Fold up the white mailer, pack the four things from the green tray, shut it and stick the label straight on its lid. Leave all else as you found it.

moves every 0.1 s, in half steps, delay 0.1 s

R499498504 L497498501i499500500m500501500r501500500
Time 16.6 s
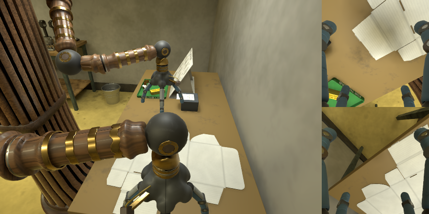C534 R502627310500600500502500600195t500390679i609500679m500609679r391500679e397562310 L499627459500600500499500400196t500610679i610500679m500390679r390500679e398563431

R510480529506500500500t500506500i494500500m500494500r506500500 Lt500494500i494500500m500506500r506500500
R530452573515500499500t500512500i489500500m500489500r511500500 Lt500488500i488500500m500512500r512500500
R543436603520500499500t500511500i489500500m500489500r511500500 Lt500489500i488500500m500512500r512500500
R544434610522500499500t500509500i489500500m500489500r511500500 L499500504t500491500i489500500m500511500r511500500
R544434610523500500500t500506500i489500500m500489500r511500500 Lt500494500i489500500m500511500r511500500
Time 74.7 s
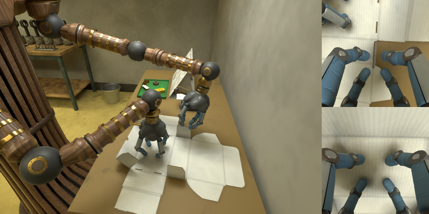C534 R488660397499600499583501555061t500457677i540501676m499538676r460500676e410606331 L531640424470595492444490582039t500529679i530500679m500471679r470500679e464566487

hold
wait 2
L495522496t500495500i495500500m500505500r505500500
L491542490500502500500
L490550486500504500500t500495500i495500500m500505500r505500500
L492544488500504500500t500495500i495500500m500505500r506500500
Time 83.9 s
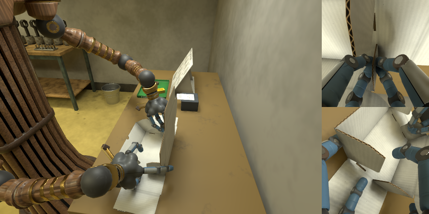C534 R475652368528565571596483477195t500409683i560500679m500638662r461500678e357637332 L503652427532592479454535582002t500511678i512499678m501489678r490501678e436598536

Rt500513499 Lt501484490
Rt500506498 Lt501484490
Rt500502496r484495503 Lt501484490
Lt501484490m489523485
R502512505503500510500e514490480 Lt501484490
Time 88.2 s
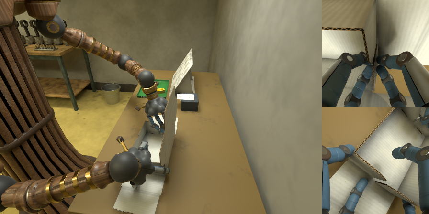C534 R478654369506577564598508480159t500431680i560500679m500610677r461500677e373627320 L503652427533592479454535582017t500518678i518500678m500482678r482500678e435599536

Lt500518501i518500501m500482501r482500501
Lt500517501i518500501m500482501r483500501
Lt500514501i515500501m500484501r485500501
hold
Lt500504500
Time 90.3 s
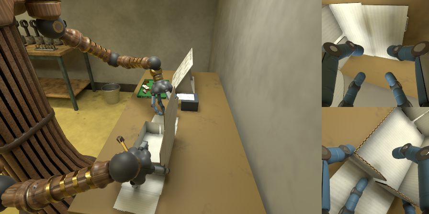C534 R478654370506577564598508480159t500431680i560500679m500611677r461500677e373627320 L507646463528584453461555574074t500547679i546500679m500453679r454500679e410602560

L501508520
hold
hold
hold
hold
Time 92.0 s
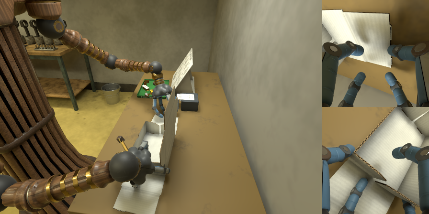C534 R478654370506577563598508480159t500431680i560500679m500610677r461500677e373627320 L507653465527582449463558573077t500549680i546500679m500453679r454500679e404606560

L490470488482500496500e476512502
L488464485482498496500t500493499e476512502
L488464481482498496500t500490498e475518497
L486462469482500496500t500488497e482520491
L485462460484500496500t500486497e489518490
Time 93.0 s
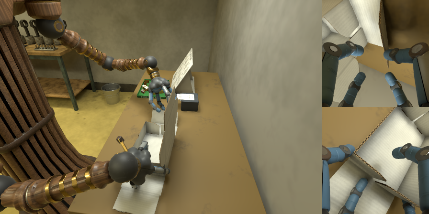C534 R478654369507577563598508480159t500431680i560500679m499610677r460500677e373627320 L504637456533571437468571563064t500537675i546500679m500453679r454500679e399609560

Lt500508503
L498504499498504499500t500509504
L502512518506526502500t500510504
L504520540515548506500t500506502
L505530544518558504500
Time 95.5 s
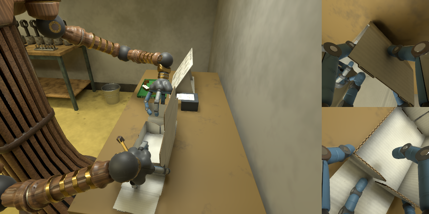C534 R478654369507577563598508480159t500431680i560500679m499610677r460500677e373627320 L494633435487582444518557580075t500547679i546500679m500453679r453499679e432588551

L491482460e521490482
L489494460t500496499
L490506464
L492508476
hold
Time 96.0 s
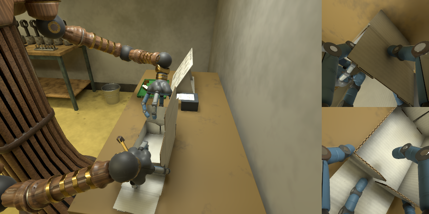C534 R478654369507577563598508480160t500431680i560500679m499611677r460500677e373627320 L492630426487582444518557580074t500547679i546500679m500453679r453499679e437587547

Lr500502500
hold
L500500504
L505480527r500503500
L512460554
L515458569e486476538
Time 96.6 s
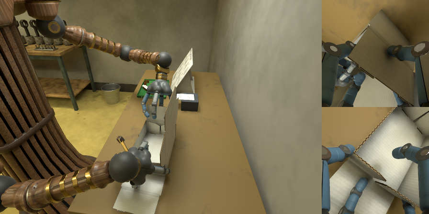C534 R478654369507577563598508480160t500431680i560500679m499610677r461500677e373627320 L492629427488582444518557580074t500547679i546500679m500453679r453500679e437586547

L517472575499498502500r501500500e482482538
R497512508 L516486576493488502500r501498500e461506541
L518496577487476501500t500502501e438528545
L518508579482464508500r500499500e423546542
L518522579479458516500e418558531
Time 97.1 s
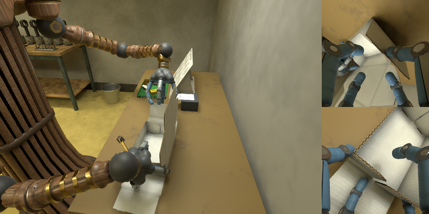C534 R478654369507577563598508480160t500431680i560500679m499610677r460500677e373627320 L497622448493579439510561578072t500545678i546500679m500453679r453500679e426586560

L522538574481460529500t500501500e438550513
L525550571482466542500e467534498
L527556570483470547500e486524491
L522554566486474544500e493518489
L513532541492484527500e501508492
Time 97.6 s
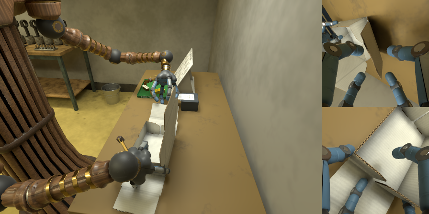C534 R478654369507577563598508480159t500432680i560500679m499611677r460500677e373627320 L503633468495564424464570561074t500547679i546500679m500453679r453500679e411598563

hold
hold
L499498497
L499504497500500500500
L500534494500500500500
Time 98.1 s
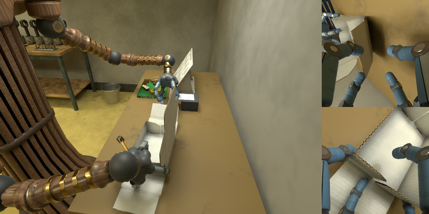C534 R478654370507577563598508480159t500432680i560500679m499611677r460500677e373627320 L505637473493561421451567556074t500547679i546500679m500453679r453500679e411599562

L499562487503500499500
L494558470e503520480
L490536453e506514483
L487508448
L486490446500500500500
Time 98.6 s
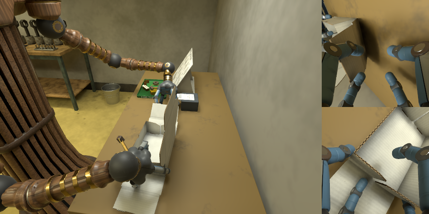C534 R478654370507577563598508480159t500432680i560500679m499611677r460500677e373627320 L504648467493561421451567556074t500547679i546500679m500453679r453500679e411604558

L486472450503500499500
L487462455504500500500
L486464452507498498500e519484501
L486474446507498498500e520486497
L485480443505500498500e521490491
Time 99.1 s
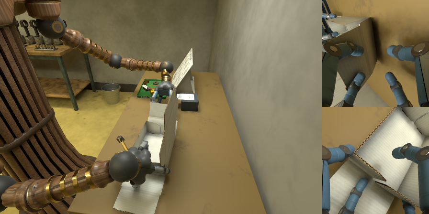C534 R478654370507577563598508480159t500432680i560500679m499611677r460500677e373627320 L501642454494564423451565558074t500547679i546500679m500453679r453500679e413603557

L483486442505500498500
L487492444506496500500
L490496445506490502500
L498502448505478504500i501499500
L504506455507470505500e509502488
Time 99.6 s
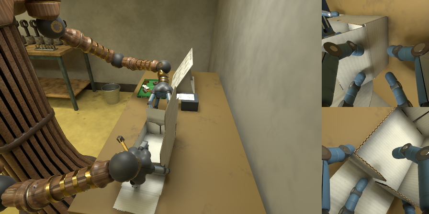C534 R478654370507577563598508480160t500431680i560500679m499611677r460500677e373627320 L498639439497569427449561560074t500547679i546501679m500453679r453500679e418602553

L501508456514474497500i502498500
L498512454522480487500i504497501
L496514460527486480500i506497502
L496512471529492479500
L497510480531494480500i504501502
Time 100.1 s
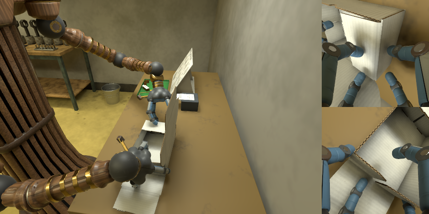C534 R478654370507577563598508480160t500432680i560500679m499611676r461500677e373627320 L499642427517580442441555559074t500547679i547497678m500453679r453500679e425598550

L499508485531498480500
L499512485532502484500i501503501e554462469
L499514487535506487500i500504501
L497518490536508490500
L498524495536508490500i500504501
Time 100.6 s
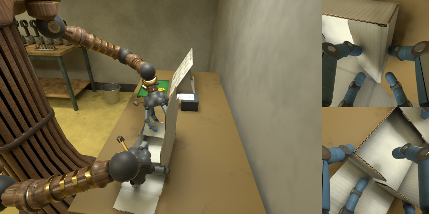C534 R478654370507577563598508480160t500431680i560500679m499611676r461500677e373627320 L500644424528589464449545573075t500547679i549498679m500453679r453500679e437590544

L497526503533508491500i500504500
L498528512531508492500i499504500
L499526519525506495500
L502518524518504496500i499503500
L502508524510502497500
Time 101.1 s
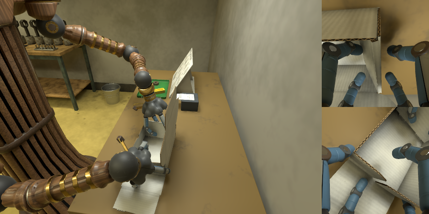C534 R478654370507577563598508480160t500431680i560500679m499611676r461500677e373627320 L499652426533594489457525587074t500547679i548500680m500453679r453500679e447583534

L502504524i499502499
L504502523i499502499e496492516
L503500520
L501498513
Li497503499
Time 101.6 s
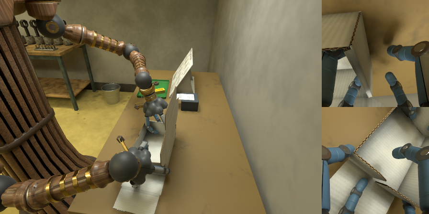C534 R478654370507577563598508480160t500431680i560500679m499611676r461500677e373627320 L500653433534594492458522588074t500547679i549499679m500453679r453500679e446582538

hold
Li495505499
L501496503501502498500
L504488500497500486500i494506499
L509478499493498472500
L511472498491498467500i492504498
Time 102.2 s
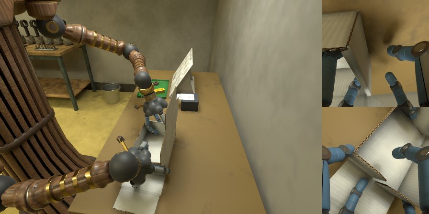C534 R478654370507577564598508480160t500431680i560500679m499611676r461500677e373627320 L501652432537592491459525588074t500547679i550500680m500453679r453500679e445582538

L513474499490498464500
L513476499488496464500i490502497
L513478499487494467500e474524518
L508484503485488477500i490501497
L502492507480482490500
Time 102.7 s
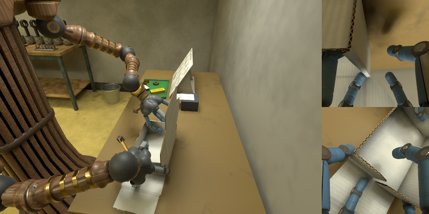C534 R478654370507577564597508479160t500431680i560500679m499611676r461500677e372627320 L505645432564575485466545583074t500547679i549502679m500453679r453500679e438588544

L500500511477478498500i491500498
L498502510478478502500i491500498
L500500506487486501500
L501498503496494500500i491499498
hold
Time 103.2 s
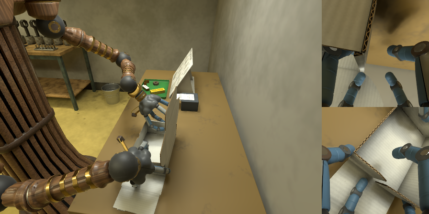C534 R478654370507577564597508479160t500431680i560500679m499611676r461500677e372627320 L505645433568571484455559567074t500547679i547502679m500453679r453500679e430598545

hold
L505508504498498499500i493499498
L507520505496498499500i493499498
L505520504
L505522504i495500499m500503500
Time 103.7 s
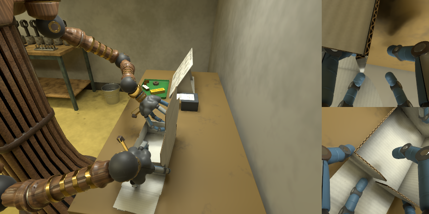C534 R478654370507577564597508479160t500432680i560500679m499611676r461501677e373627320 L505646433569570483454561565077t500547679i544499678m500450679r453500679e428599545

Li497502499m501506499
L505514504503498503500m502509499
Li499503500m503511499
Li500504500m503512498
Rt500483499m500509495r492499502 Li501504501m503513498
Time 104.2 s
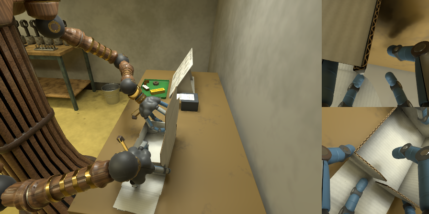C534 R478654370507577564598508479160t500432680i560500679m499612676r461501677e373627320 L505648433570569482455562564081t500547679i543498678m498446680r453500679e426601545

Rt500472498m500513494r488498504 Li502504501m504515498
Rt500472497m500515492r485498503 Lm504516498
Rt500485498m500514492r484497504 Li501503500m504517497
Rt500505501m500510493 Li501502500m504518497
Rt500512502 Li501502500m504518496
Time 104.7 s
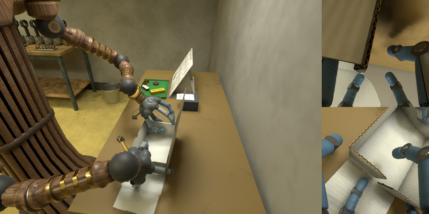C534 R478654370506577563598508480195t500403678i560500679m499628667r462500677e373627320 L505648433570569482456562564080t500547679i545501679m499447680r453500679e426601545

Li501501500m504519496
Rt500506500 Lm504520495
Rr484498504 Li501500500m504521495
Li500499500m504522494
Rr484499504 L502514505m504523494
Li500498500m504524493
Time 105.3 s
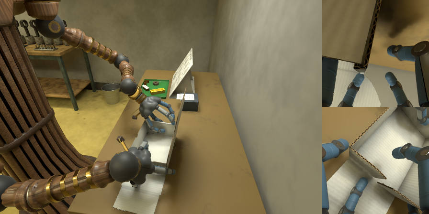C534 R478654370506577563598508480195t500417679i560500679m499632664r462500677e373627320 L506648433570569482456563564079t500547679i547502679m500448680r453500679e426601545

Li500499500m504525493
Rr484499504
L500520504m504526492
L500526504m504527492
L502526505m504528491
